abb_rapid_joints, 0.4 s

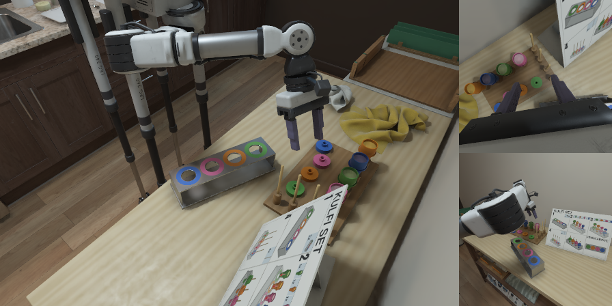R joints 69 109 -80 107 -91 83 58, 775 -131 1083, 38 -16 -91, -31 -95 4, 62. Torso joints 647. Base. Camera 970 -626 1553, -46 53 -71, 76 65 -2
MoveAbsJ [68.6,108.7,-79.7,106.7,-91.0,83.0,58.5], vmax, fine, tool0;
g_MoveTo 62.1;
Set_torso [647.0];
Set_base [0.0,0.0,0.0];

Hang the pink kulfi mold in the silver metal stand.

MoveAbsJ [53.2,106.1,-88.4,90.9,-92.9,84.7,72.2], vmax, fine, tool0;
g_MoveTo 57.1;
Set_base [-0.1,-0.2,0.0];
